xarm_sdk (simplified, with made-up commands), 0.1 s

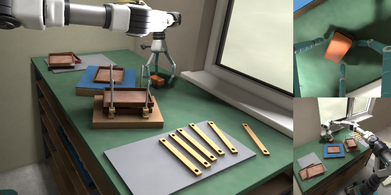R 382 -757 825, -21 -8 -98, 51 -86 -4, 93, tips 0 -62 199, 42 26 199, -41 26 199. Base. Camera -730 -481 1290, 88 -17 -44, -15 -98 8
arm.set_servo_cartesian([381.8, -756.6, 825.0, -177.5, 12.5, 31.4])
arm.set_gripper_position(453)
arm.move_thumb(0.0, -61.7, 199.2)
arm.move_index(41.9, 25.6, 199.4)
arm.move_middle(-40.9, 25.5, 199.0)
base.move(0.0, 0.0, 0.0)

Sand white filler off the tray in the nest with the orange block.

arm.set_servo_cartesian([382.6, -756.6, 833.6, -177.5, 12.5, 31.4])
arm.set_gripper_position(474)
arm.move_thumb(0.0, -58.7, 199.2)
arm.move_index(45.9, 26.6, 199.4)
arm.move_middle(-44.1, 26.5, 199.7)
base.move(-0.1, 0.1, 0.0)
